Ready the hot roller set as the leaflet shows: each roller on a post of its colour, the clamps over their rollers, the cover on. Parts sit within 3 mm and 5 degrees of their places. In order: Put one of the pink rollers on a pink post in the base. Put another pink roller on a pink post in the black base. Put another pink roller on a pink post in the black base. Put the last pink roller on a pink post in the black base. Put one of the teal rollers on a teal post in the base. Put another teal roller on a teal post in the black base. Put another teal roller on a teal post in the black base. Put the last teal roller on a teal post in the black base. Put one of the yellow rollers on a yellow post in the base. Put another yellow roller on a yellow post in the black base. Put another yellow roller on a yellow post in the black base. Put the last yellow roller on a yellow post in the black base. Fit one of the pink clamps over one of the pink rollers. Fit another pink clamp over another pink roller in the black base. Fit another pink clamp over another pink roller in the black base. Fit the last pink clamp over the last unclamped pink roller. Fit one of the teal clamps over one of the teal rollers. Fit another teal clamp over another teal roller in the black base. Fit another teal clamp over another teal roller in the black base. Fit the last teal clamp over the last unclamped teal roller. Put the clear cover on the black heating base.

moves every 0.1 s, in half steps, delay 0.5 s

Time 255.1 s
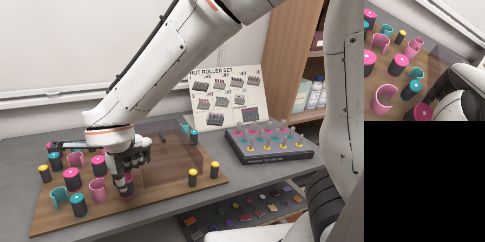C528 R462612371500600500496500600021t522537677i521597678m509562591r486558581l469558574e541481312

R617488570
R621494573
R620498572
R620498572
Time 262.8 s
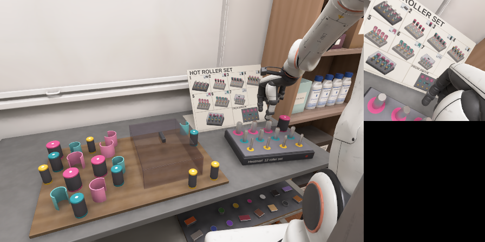C528 R585596451500600501495499600031t521530677i521603678m509561605r486557593l470556584e571482330

R372498451499494503500
R372498451
R372500453499496503500
R372502451496494501500
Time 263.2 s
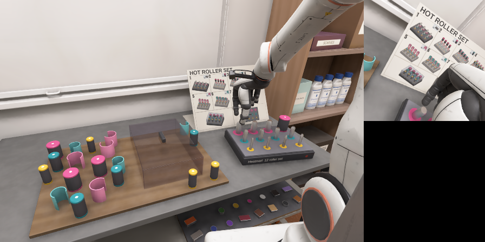C528 R557596441501600500491500600031t522530677i521603678m509561605r486557594l470556584e565479320

R369502450
R372500451499496503500
R374500452499496503500
R377502453497494503500
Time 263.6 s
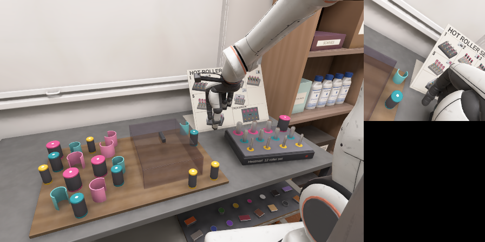C528 R529596431501600501488499599031t522530677i521603678m509561605r486557594l470556584e562478314

R374502452
R374500452499496503500
R374500452499494503500
R377500453
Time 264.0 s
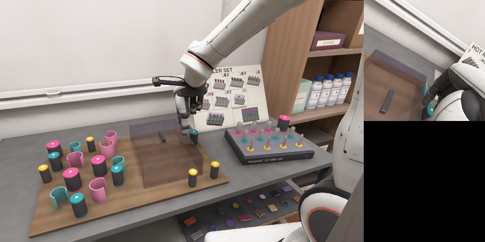C528 R500596421501600501485499599031t522530677i521603678m509561605r486557594l470556584e558478315

R377500453499496503500
R381504454499496503500
R399512460
R422522470
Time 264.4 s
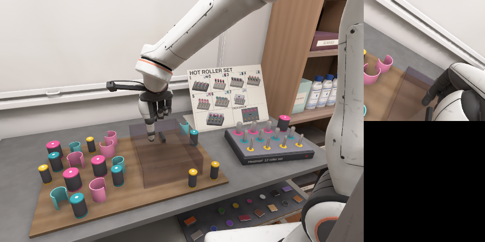C528 R473596411501600500482500598031t522530677i521603678m509561605r486557594l470556584e548480318

R454528481
R482528492
R497516499
hold
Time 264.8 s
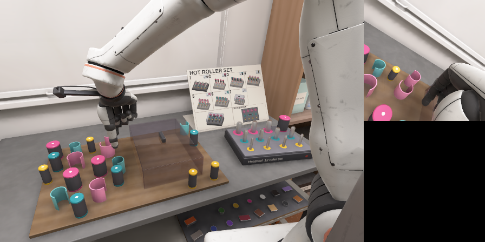C528 R445596401501600500479500598031t522530677i521603678m509561605r486557594l470556584e535485322

hold
hold
hold
R504498500
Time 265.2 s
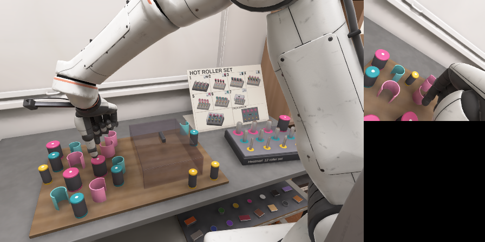C528 R433602397501600500479500598031t522530677i521603678m509561605r486557594l470556584e525489324

R507498502
hold
hold
hold
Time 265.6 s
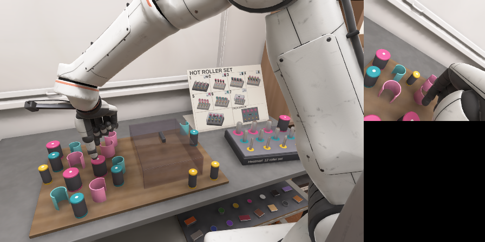C528 R433603397500600500479500598031t522530677i521603678m509561605r486557594l470556584e525489324

R499516496
R498536494
R499550496
R502550499
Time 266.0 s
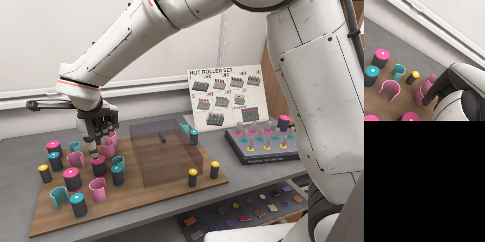C528 R434603397500600500479500598031t522530677i521603678m509561605r486557594l470556584e526489324

R504538499
R504526499
R502512499
hold
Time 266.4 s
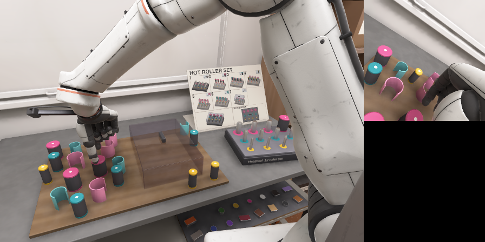C528 R433608396500600500479500598031t522530677i521603678m509561605r486557594l470556584e524490324

hold
Rt500503500i500496500
Rt500505500i500494500
Ri500494500
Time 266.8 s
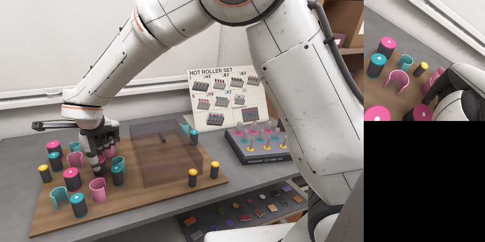C528 R433616396500600500479500598031t522530677i521603678m509561605r486557594l470556584e520493326

Rt500504500i500494500
Rt500504500i500494500
Rt500501500i501496499
Rt500507498i501491497m500501498r500501497l500500498
Rt501513497i502486496m500500495r500500496l500500496
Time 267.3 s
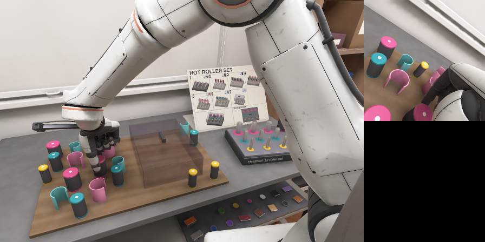C528 R433617397500600500479500598026t522533676i521599678m509561605r486557594l470556584e520493326

Rt501515497i501486497r500500496l501501496
Rt501515497m500500495r500500496l501501496
Rt501515497m500500496r500500496l501501497
Rm500500496r500501496l500501497
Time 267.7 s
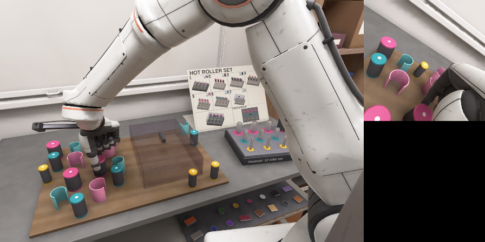C528 R433616397500600500479500598023t522534677i522596678m509561605r486557594l470556584e520493326

Rm500500496r500501496l500501497
R501494497m500500496r500501496l500501497
R502478499m500500496r499501496l500501497
R502458499m500501496l500501497
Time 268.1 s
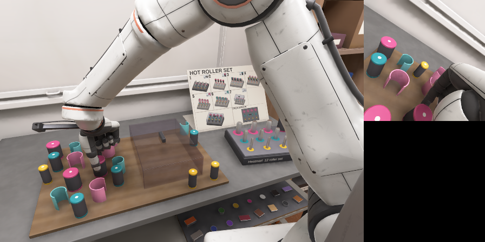C528 R433617397500600500479500598022t521535676i521595678m509562598r486557588l470557579e520493326

R502430499r499502498
R504408500m500502498r500502498
R523394508
R548394518
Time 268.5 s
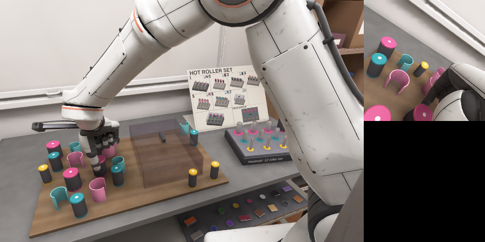C528 R433616396500600500479500598022t521535676i521595678m510562593r486558583l470558575e520493326

R585424531
R613464542
R626488550
R628496549
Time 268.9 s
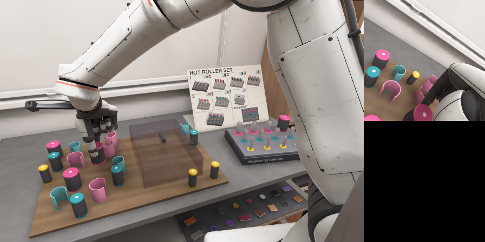C528 R434600397499600500479500598023t521535676i521595678m510564589r486560580l469559572e526489323

R625498546
R628498547
R626496548
R626496550
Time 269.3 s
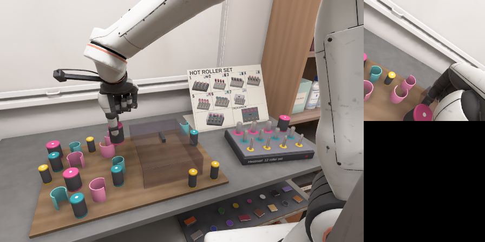C528 R453587404499600500479500598023t521535676i521595678m510564589r486560580l469559572e541482319

R626498550
R626498548
R628498547
R628496549
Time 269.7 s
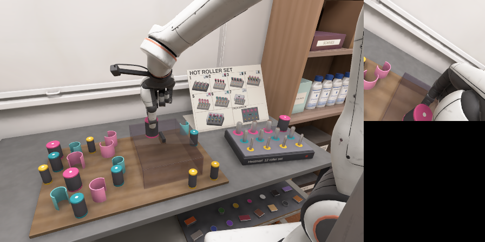C528 R481587415499600499478501598023t521535676i521595678m510564589r486560580l469559572e554478315

R628498547
R626498548
R628498549
R628498549503500497500
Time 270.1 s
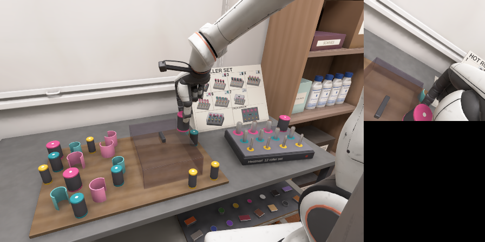C528 R508587425499600499478501598023t521535676i521595678m510564589r486560580l469559572e561477311

R628500547
R625500546
R625500546
R625500546
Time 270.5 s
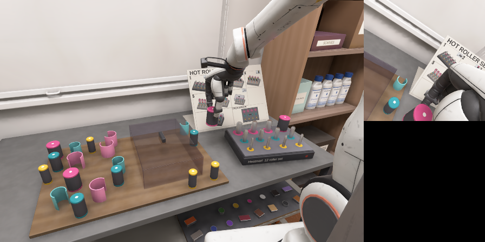C528 R536586436499600499478501598023t521535676i521595678m510564589r486560580l469559572e563478313

R622500545
R620502544
R605508539
R582514530
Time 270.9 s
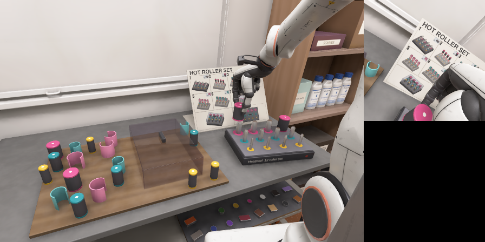C528 R564587446499600499478500598023t521535676i521595678m510564589r486560580l469559572e566479321

R550520517
R522522507
R504514500
hold
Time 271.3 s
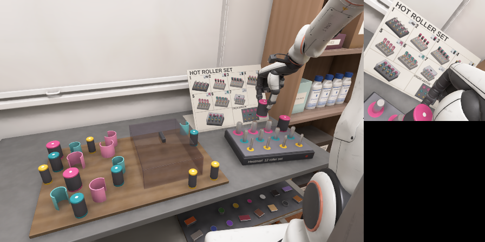C528 R590587456499600499478501598023t521535676i521595678m510564589r486560580l469559572e574483333

hold
hold
hold
hold
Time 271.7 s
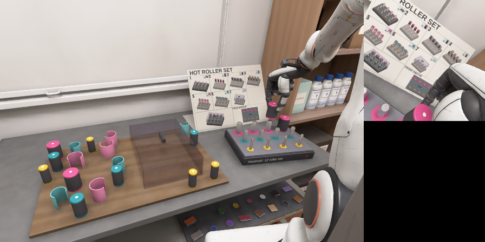C528 R600592460499600499478501598023t521535676i521595678m510564589r486560580l469559572e579487341

R499498496
R496498495
hold
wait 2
R502510499
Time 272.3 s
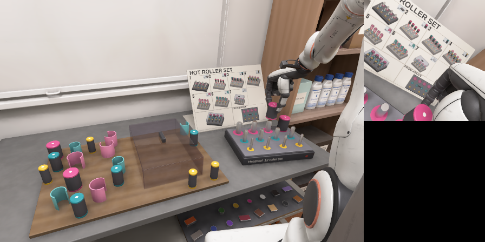C528 R600592460500600500478500598023t521535676i521595678m510564589r486560580l469559572e579487341

R502520499t502515497r499501499
R502522499
R499518498
R499524496500500500500
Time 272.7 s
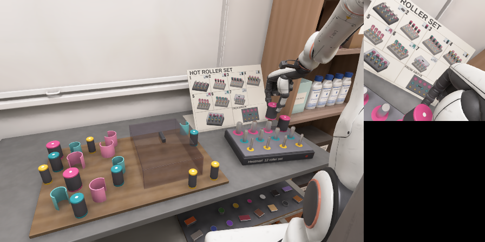C528 R599592460500600500478500598023t521535676i521595678m510564589r486560580l469559572e579486340

R499532498
R501540497
R499540498
R499534498
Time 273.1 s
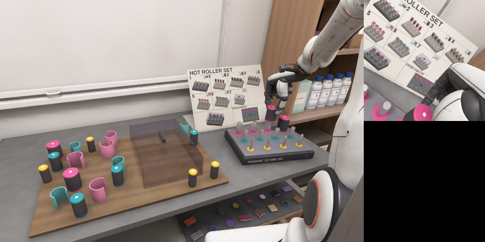C528 R600596460500600500478500598023t521535676i521595678m510564589r485561579l469559572e580487342

R499524496
R500512496
hold
hold
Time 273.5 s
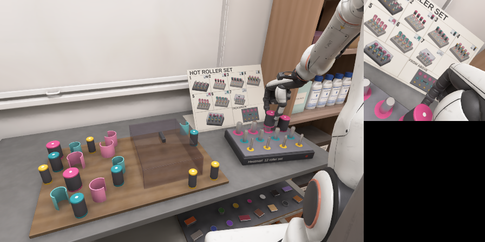C528 R600603460500600499478501598023t521535676i521595678m510564589r485561579l469559572e581489345

Rt502511498i502489498
Rt501504499i501496499
Rt500499500i500501500
Rt500499500
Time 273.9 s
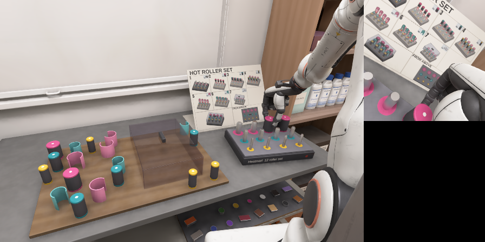C528 R600609460500600500478500598023t521536676i521595678m510564589r485561579l469559572e582490347

Rt500498500i500501500
Rt500498500i500502500
Rt500496500i500504500
Rt500498500i500503500
Ri500502500m500498507r500500504l501498505
Rm499499508r501498505l500498504
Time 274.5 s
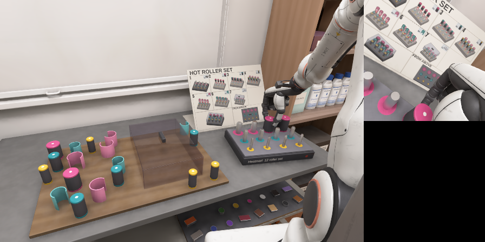C528 R600609460500600500478500598025t522534676i521597678m510564589r485561579l469559572e582490347

R499494498m499500508r501497510l500497508
R499478498m499500508r500499506l500499505
R495458498t500499500i500501500m500499507r499500505l501500504
R473440487m500499505r500500503l501500502
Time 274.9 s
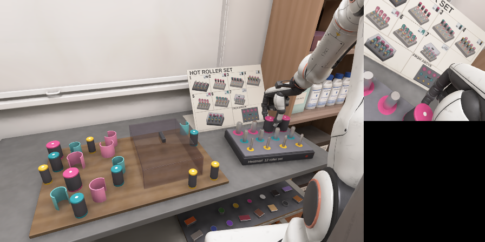C528 R600609460500600500478500598030t521531676i521601678m510564589r485561579l469559572e582490347

R444438472m500500503r500499504l501500502
R409458458l500500502
R384482449500498500500l500500502
R373496444498496501500
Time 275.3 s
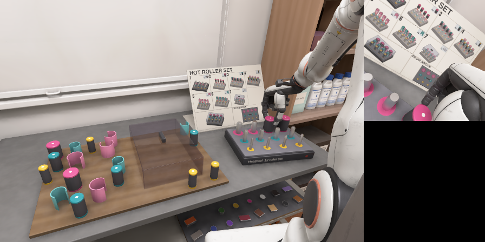C528 R600606460500600500478500598030t521531676i521602678m509562601r486558589l469556581e581490347

R375498443498496501500l501499501
R376500441498496501500
R376498441498494501500
R375498443
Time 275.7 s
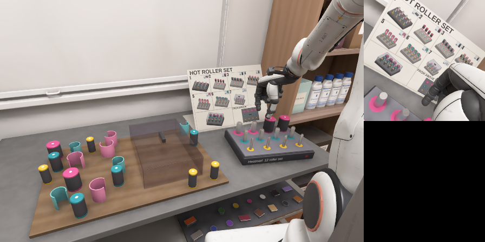C528 R585596454500600500478500598031t521530676i521603678m509562605r486557593l469556583e575484336

R372498442499496503500
R374500441499494503500
R374498441499494503500
R375498443499496503500
